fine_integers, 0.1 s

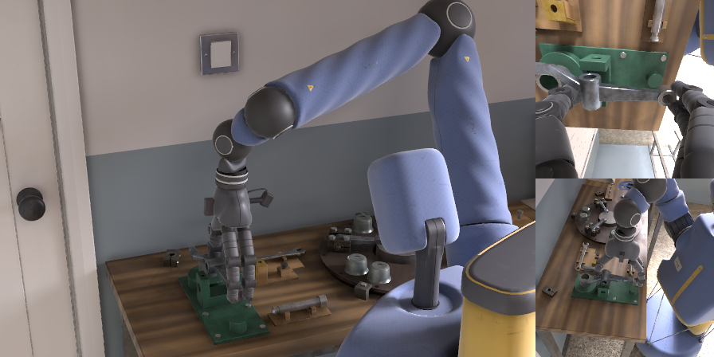R 489 23 100, 2 8 -100, -92 40 1, 139, tips 0 -81 178, 15 79 179, -15 80 179. Camera -588 951 877, 67 -64 -38, -70 -72 -1
48896,2350,9958,-16903,25731,807,13857,0,-8131,17792,1517,7909,17926,-1517,8042,17880

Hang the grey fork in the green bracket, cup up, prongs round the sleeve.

48884,2319,9230,-16877,25690,723,12379,0,-6050,18122,1517,6293,18196,-1517,6311,18190
